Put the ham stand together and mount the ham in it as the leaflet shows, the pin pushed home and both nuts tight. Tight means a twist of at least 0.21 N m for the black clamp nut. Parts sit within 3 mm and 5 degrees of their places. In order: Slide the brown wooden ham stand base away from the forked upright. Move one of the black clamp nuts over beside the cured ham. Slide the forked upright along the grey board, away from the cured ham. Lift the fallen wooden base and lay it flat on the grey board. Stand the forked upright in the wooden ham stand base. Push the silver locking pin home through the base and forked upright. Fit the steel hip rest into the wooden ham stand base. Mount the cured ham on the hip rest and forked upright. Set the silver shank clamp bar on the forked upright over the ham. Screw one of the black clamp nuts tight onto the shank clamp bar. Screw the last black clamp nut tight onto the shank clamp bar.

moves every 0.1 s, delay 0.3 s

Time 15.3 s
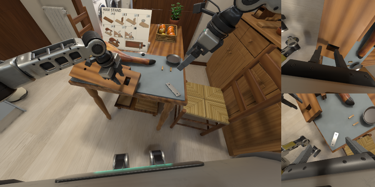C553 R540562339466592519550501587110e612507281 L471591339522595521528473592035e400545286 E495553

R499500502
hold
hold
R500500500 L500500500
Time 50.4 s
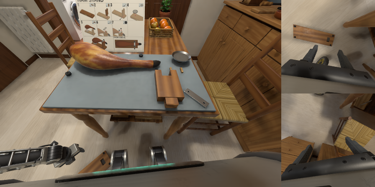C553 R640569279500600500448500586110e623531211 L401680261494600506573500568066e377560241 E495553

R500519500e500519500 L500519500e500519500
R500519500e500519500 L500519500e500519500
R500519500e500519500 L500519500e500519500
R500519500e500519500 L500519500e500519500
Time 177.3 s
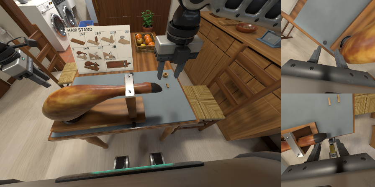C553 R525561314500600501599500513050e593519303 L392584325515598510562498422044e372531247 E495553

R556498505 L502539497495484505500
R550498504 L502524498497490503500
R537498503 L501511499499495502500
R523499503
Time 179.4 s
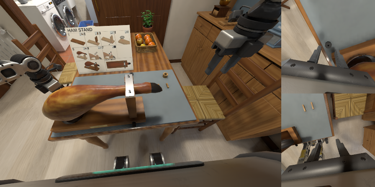C553 R566560319500600500599500513050e620524275 L391612325500600500589500454044e376540257 E495553

L500517500
L500511500
L500507499
L500503500
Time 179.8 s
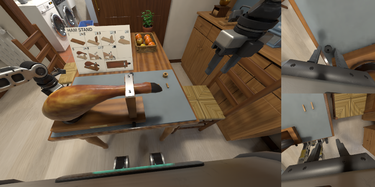C553 R566559319500600500599500513050e620524275 L391620326500600500588500453044e377542258 E495553

L500501500
hold
L500500500500500500460
L500500500500500500460
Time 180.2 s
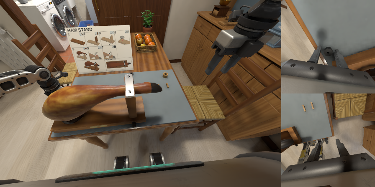C553 R566559319500600500599500513050e620524275 L391624325500600500588500453044e378543259 E495553

L500500500500500500461
hold
hold
hold
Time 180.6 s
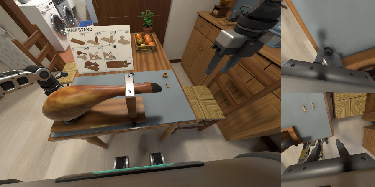C553 R566559319500600500599500513050e620524275 L391624326500600500588500453025e378543259 E495553

L499494503
L500487508
L503475515
L507465519
L517458519500503500500
L528456517500508500500
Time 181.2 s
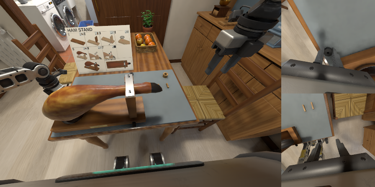C553 R566559319500600500599500513050e620524275 L391620328500600500588500453025e378543260 E495553

L541461509500514500500e507485515
L552468502500519500500
L557472498500522500500
L558473497499523500500
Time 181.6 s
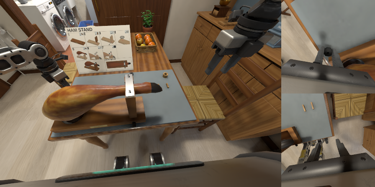C553 R566559319500600500599500513050e620524275 L400602336500600500584500446025e380538265 E495553

L557473497499523500500
L557473497500523499500
L556474493500523499500e520487522
L555473489500523500500
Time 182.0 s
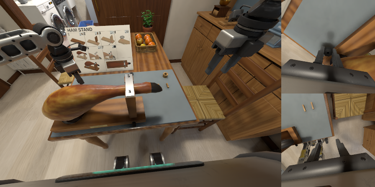C553 R566559319500600500599500513050e620524275 L425589335500600500562500421025e385534273 E495553

L553474484500523500500
L550475478499523499500
L547476472499523500500
L546476467500522500500
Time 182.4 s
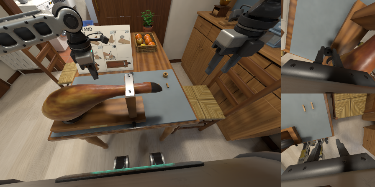C553 R566559319500600500599500513050e620524275 L449577332500600500531500405025e394528283 E495553

L544476462500522499500
L542477460500523499500e524478511
L542478459499523500500e528470510
L539482461499521500500
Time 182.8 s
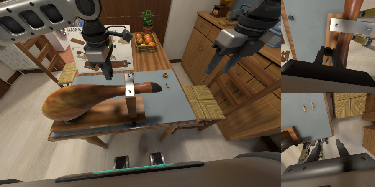C553 R566559319500600500599500513050e620524275 L470566319500600500497500400025e403524290 E495553

L526496474500514500500
L512509488500506500500
L504511497499502499500
hold
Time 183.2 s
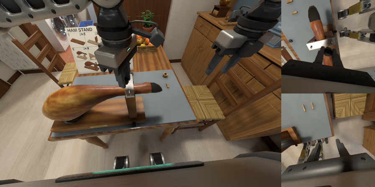C553 R566559319500600500599500513050e620524275 L487558302500600500465500406025e415514295 E495553

hold
hold
hold
L500502500
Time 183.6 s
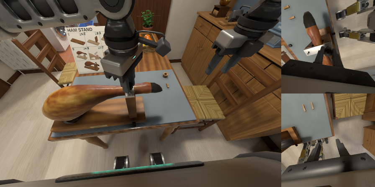C553 R566559319500600500599500513050e620524275 L489561301500600500462500408025e417516296 E495553

L500503500501499501500
L500504499
L500504499
L500505500
L500505500
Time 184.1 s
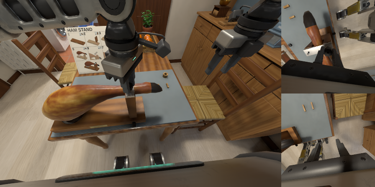C553 R566559319500600500599500513050e620524275 L489562301500600501463500407025e418516296 E495553

L500506500
L500506500
L500505500
L500503501
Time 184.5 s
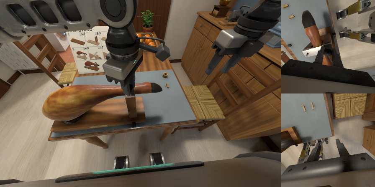C553 R566559319500600500599500513050e620524275 L489564300499600501462500407025e418517296 E495553

L500503501
L500500500
hold
hold
hold
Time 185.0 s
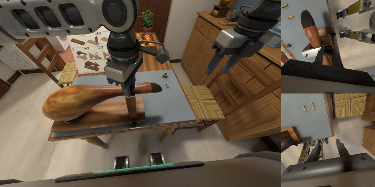C553 R566559319500600500599500513050e620524275 L489566301499600500462500407025e418518297 E495553

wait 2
L500500501500507500505
L500500501500516500500
L500500501500533500500
L499500501500548500500
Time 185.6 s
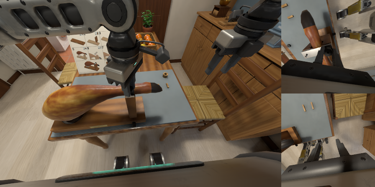C553 R566559319500600500599500513050e620524275 L489566300499600500461500408025e418518297 E495553

L499500501500555500500
L499500501500556500500
L500500502500556500500
L500500502500556500500
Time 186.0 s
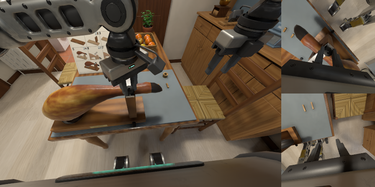C553 R566559319500600500599500513050e620524275 L489566300500600501419500442025e418520297 E495553

L500500502500557500500e499503500
L500500502500557500500
L500500502500556500500
L501500502500556500500e501496500
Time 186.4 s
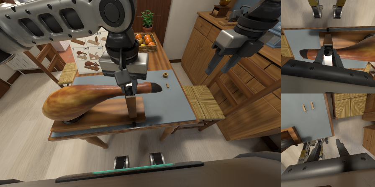C553 R566559319500600500599500513050e620524275 L489566300501600501402500522025e418523297 E495553

L501500502500557500500e499491499
L501500502500557500500
L501500502500556501500
L502500502500556500500
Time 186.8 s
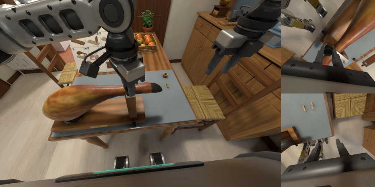C553 R566560319500600500599500513050e620524275 L489566300501600500452500588025e418524297 E495553

L502500502500556500500e503500501
L502500501500557500500e500490499
L502500501500557500500
L502500501500556500500
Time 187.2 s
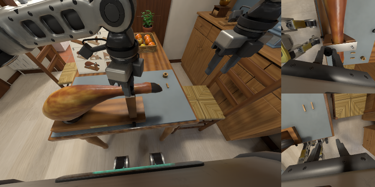C553 R566560319500600500599500513050e620524275 L489566301500600500533500594025e418525298 E495553

L502500501500556500500
L502500500500557500500e502502501
L502500500500557501500e501492500
L501500500500557501500e501492500
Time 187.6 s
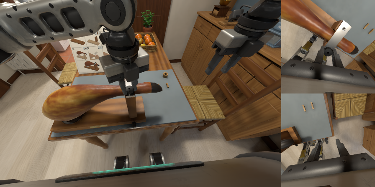C553 R566559319500600500599500513050e620524275 L489566301500600500592500538025e418523297 E495553

L501500500500557500500
L501500500500556500500
L500500500500556500500
L500500500500551500513e501502500
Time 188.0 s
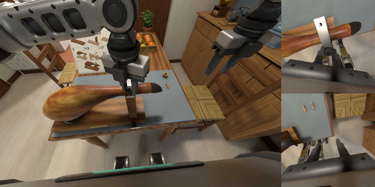C553 R566560319500600500599500513050e620524275 L489567301500600500590500456025e418523297 E495553

L500500500500526500500
L499500500500496500500
L499499500500468500500
L500499500500449500500
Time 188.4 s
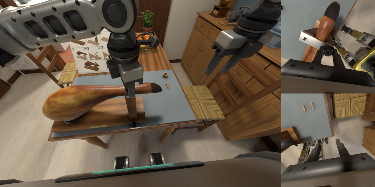C553 R566559319500600500599500513050e620524275 L489566301500600500535500406038e419524298 E495553

L500499500500442500500
L500499500500441500500e500492499
L500500500500440500500
L500500500500440500500
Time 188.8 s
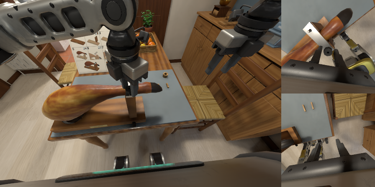C553 R566559319500600500599500513050e620524275 L489565301500600500578500437038e418523298 E495553

L500500500500441500500e498490498
L500500500500441500500
L500500500500440500500
L500500500500440500500
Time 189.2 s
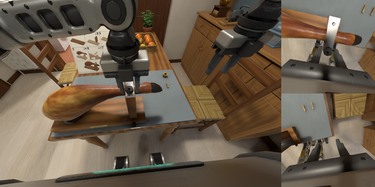C553 R566559319500600500599500513050e620524275 L489565301500600499598500521038e418521297 E495553

L500500500500440500500e499490498
L500500500500440500500
L500500500500440500500
L500500500500441500500
